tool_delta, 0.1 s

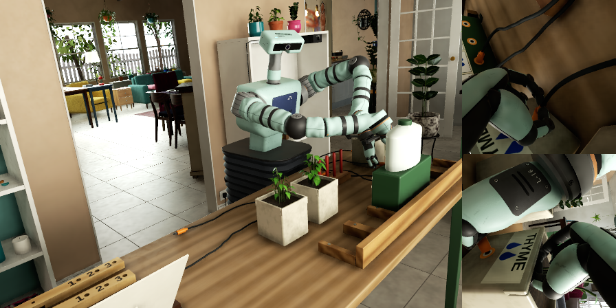R 598 454 1378, 50 86 5, 22 -18 96, 0, tips 14 34 89, 17 42 90, 6 38 53. L 550 523 1402, 55 82 14, 29 -35 89, 0, tips 16 -31 90, 20 -46 92, 6 -37 53. Base. Camera 564, -3 29 96, 100 9 0

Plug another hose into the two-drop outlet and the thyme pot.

R504497508500500500500t502507496i501492496m500500500 L495499502500500500500t499493497i497507496m500500500 B500500500
